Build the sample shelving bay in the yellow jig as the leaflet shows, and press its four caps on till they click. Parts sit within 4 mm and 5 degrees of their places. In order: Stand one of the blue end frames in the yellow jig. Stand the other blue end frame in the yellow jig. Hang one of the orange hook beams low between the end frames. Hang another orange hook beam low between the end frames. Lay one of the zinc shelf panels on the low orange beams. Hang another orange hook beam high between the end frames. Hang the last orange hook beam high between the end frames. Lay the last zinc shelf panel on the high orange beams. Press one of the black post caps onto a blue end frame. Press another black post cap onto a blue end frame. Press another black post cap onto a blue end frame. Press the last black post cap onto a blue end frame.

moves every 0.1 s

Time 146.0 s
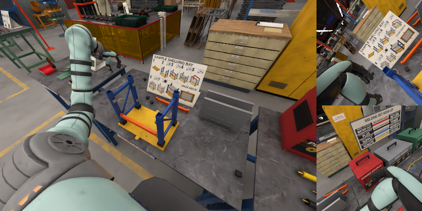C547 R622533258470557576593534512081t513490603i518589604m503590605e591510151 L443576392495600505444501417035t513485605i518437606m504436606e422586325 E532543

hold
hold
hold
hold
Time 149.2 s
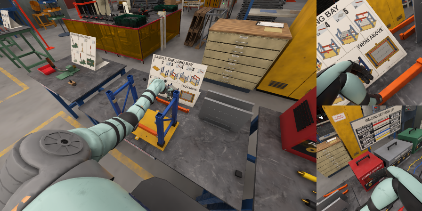C548 R622533258470557576593534512081t513490603i518589604m503590605e591509150 L520645400517598489447500415036t513485605i518437606m504436606e465600321 E532543

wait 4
L498498499
hold
hold
hold
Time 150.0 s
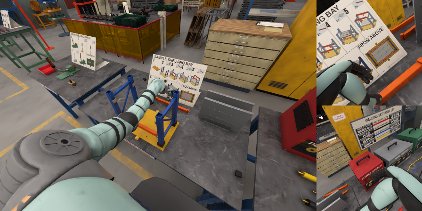C548 R622533258470557576593534512081t513490603i518589604m503590605e591509150 L520645400517598489447500415036t513485605i518437606m504436606e465600321 E532543

L499504500
L500510499
L501516498
L501521498
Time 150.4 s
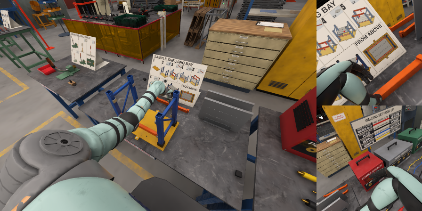C548 R622533258470557576593534512081t513490603i518589604m503590605e591509150 L520650400517598489447500415036t513485605i518437606m504436606e466600321 E532543

L501522498
L501520498
L500515498
L500509499
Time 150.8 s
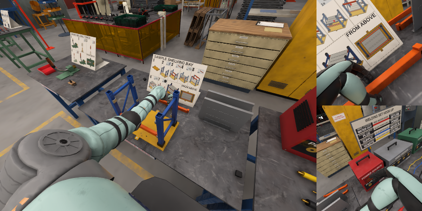C548 R622533258470557576593534512081t513490603i518589604m503590605e591509150 L521659399517598489447500415036t513485605i518437606m504436606e468599322 E532543

hold
hold
L499499499
L499499499t500497500i500503500m500504500
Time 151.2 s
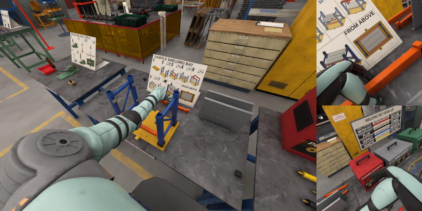C548 R622533258470557576593534512081t513490603i518589604m503590605e591509150 L521660400517598489447500415036t513485605i518437606m504436606e469598322 E532543

Lt500495500i500506500m500506500
Lt500495500m500506500
Lt500495500i500506500m500506500
Lt500496500i500506500m500506500
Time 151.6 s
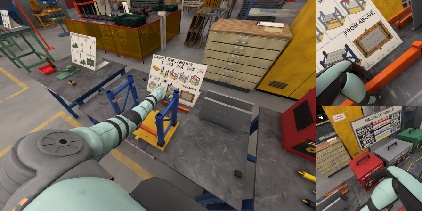C548 R622533258470557576593534512081t513490603i518589604m503590605e591509150 L521660400517598489447500415024t513479605i518443606m504443606e469598322 E532543

Lt500496500i500506500m500506500
Lt500496500i500506500m500506500
Lt500496500i500506500m500502499
Lt500495500i500507500
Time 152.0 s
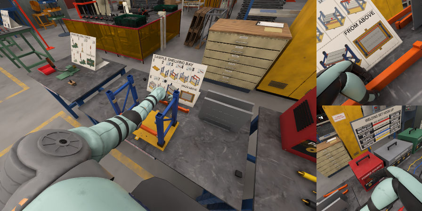C548 R622533258470557576593534512081t513490603i518589604m503590605e591509150 L521660400517598489447500415014t513476605i518449606m504449606e469598322 E532543

Lt500496499i499503499m500503499
Lt500492497i499506497m500505499
Lt501487496i499509496m500506498
hold
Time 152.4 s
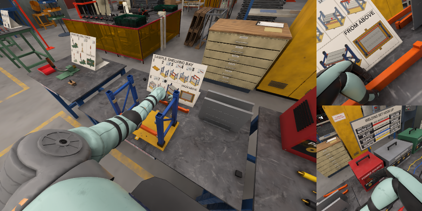C548 R622533258470557576593534512081t513490603i518589604m503590605e591509150 L521660400517598489447500415012t513475605i518451606m504450605e469598322 E532543

Li500508497m500504498
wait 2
L499493499
L499487499500500499500
L500482499
